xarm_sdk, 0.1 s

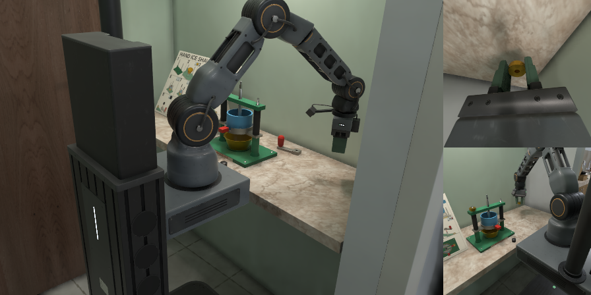R 493 -170 112, 0 0 -100, 88 48 0, 28. Base. Camera -517 -776 591, 60 69 -40, 76 -65 2
arm.set_servo_cartesian([493.3, -169.5, 112.2, -180.0, 0.2, 118.7])
arm.set_gripper_position(258)
base.move(0.0, 0.0, 0.0)

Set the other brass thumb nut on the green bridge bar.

arm.set_servo_cartesian([480.4, -135.4, 135.0, -179.9, 0.0, 128.2])
arm.set_gripper_position(4)
